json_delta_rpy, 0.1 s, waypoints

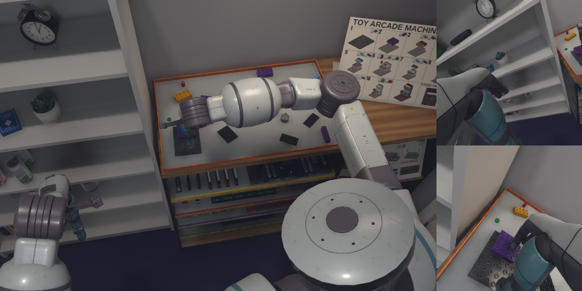R 773 56 56, -10 4 -99, 93 -34 -11, 45, tips 21 12 153, 21 101 154, 8 55 93. L 560 473 275, 0 0 -100, -100 0 0, 119, tips 21 14 152, 30 -130 154, 6 -130 154. Camera 28 340 1183, 49 -26 -83, -47 -88 0

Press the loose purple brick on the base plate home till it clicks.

{"right": {"position": {"x": -0.2, "y": -0.7, "z": -16.0}, "rotation": {"roll": -0.2, "pitch": 0.5, "yaw": 0.0}, "grip": 0.39, "thumb": {"thumb_x": 0.0, "thumb_y": 0.0, "thumb_z": 1.0}, "index": {"index_x": 0.1, "index_y": 2.7, "index_z": 0.2}, "middle": {"middle_x": 0.0, "middle_y": 0.0, "middle_z": 0.1}}, "left": {"position": {"x": 1.5, "y": -0.1, "z": -0.9}, "rotation": {"roll": 0.0, "pitch": 0.1, "yaw": 0.0}}}
